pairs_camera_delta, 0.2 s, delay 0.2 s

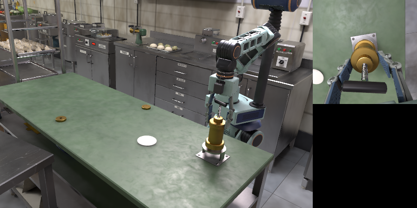R 245 65 1087, -5 92 39, 80 27 -54, 67. Base. Camera 644, 4 -92 -39

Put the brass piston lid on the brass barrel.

position x=+2 y=+0 z=+0 rotation rx=+0.4 ry=-0.1 rz=+0.3 grip=+14 | base forward=+0 left=+0 turn_left=+0.0
